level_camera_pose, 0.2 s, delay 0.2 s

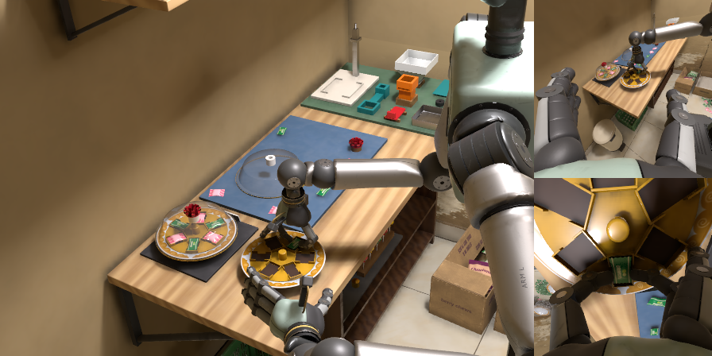R -22 1188 1390, -3 100 4, -80 -5 60, 21, tips 0 -21 129, 23 91 138, 0 17 131, -23 91 138. L -32 879 900, -13 22 97, 95 32 5, 126, tips 0 76 145, 23 -74 147, 0 -74 147, -23 -74 147. Camera 1230, -5 57 82, 100 8 0
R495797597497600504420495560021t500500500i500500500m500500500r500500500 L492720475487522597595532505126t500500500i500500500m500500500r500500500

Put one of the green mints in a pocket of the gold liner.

R495797598497600503420495560026t500497500i500502498m500504500r500502498
